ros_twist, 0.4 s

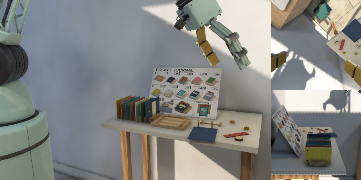R 423 -616 341, 28 -44 -85, 80 59 -4, 176. Base. Camera -388 -731 423, 85 49 -19, 49 -87 -4

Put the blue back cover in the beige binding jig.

twist: {linear: {x: 0.009, y: 0.011, z: -0.010}, angular: {x: -0.07, y: 0.10, z: 0.19}}
gripper: {position: 0.136}
cmd_vel: {linear: {x: 0.000, y: 0.000}, angular: {z: 0.000}}
